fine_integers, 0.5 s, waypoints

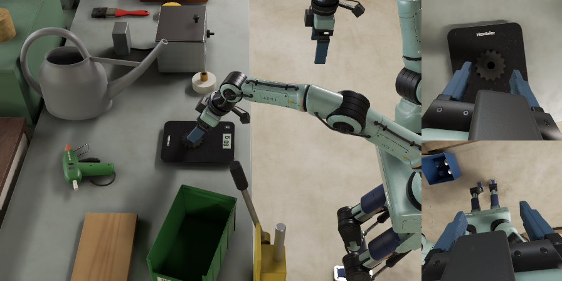R 275 -113 298, 0 0 -100, 0 -100 0, 94. L 610 -15 76, 48 -15 -86, -30 -95 0, 70. Camera 499 1141 1262, 4 -68 -73, -100 -4 -2
27479,-11280,29797,31415,-5,4,9400,60955,-1480,7627,29219,-4466,7939,7000

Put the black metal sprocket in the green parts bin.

27495,-11292,29789,31416,-5,0,9400,62763,-2040,4471,29225,-4467,7933,7000
